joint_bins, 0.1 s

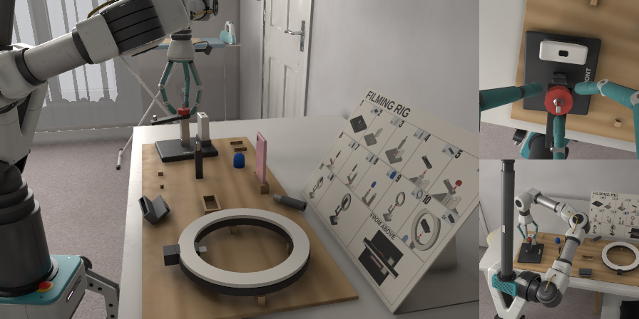R joints 128 3 -92 83 -69 92 -8, 499 165 143, -1 0 -100, -5 -100 0, 46, tips 0 -30 199, 26 15 199, -25 15 199. Torso joints 142. Base. Camera 707 -1001 476, -3 92 -39, 100 4 0

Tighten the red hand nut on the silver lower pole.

126 127 131 127 126 131 86 67 128 128 128 128 128 128 128 128 128 128 128 128 128
